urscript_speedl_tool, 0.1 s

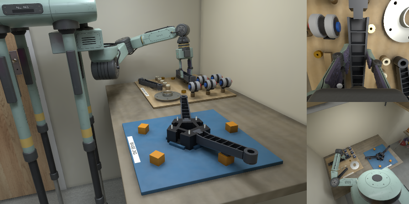R 170 315 1276, 5 99 -12, -96 1 -28, 34. Base. Camera 419, -2 35 94, 100 6 0

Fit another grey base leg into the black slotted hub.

speedl(in_tool([0.180, 0.130, -0.119, 0.03, -0.07, -0.36]), a=5)
rq_move(255)
set_base([0.000, 0.000, 0.00])
